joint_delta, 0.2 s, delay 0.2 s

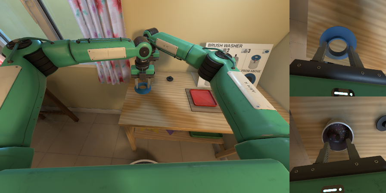R joints 92 10 -86 52 -91 94 -137, 757 -59 115, 0 0 -100, 1 -100 0, 42. L joints 101 18 -94 97 101 -89 78, 546 -5 134, -1 0 -100, -1 -100 0, 53. Torso joints 518. Camera 135 -3 507, 66 -2 -75, -3 -100 0

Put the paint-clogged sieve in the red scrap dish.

R469502488505486468501500 L500500500500500500500490
